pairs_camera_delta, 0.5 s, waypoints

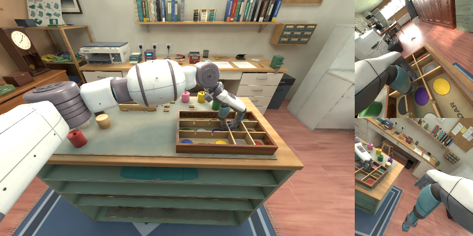R 579 -53 223, 0 79 61, 7 -61 79, 119, tips 21 -14 152, 30 130 154, 6 130 155. L 220 36 567, 5 80 60, -100 2 5, 1, tips 22 -46 153, 30 -67 155, 6 -68 154. Base. Head 4 38. Camera 430, 0 -79 -61

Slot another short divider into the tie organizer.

R: thumb thumb_x=+0 thumb_y=+0 thumb_z=+0 index index_x=+0 index_y=+0 index_z=+0 | L: position x=+0 y=-2 z=-1 grip=+11 thumb thumb_x=+0 thumb_y=+6 thumb_z=+0 index index_x=+0 index_y=-7 index_z=+0 middle middle_x=+0 middle_y=-7 middle_z=+0 | base forward=+0 left=+0 turn_left=+0.0 | head pan=-0.2 tilt=+0.0
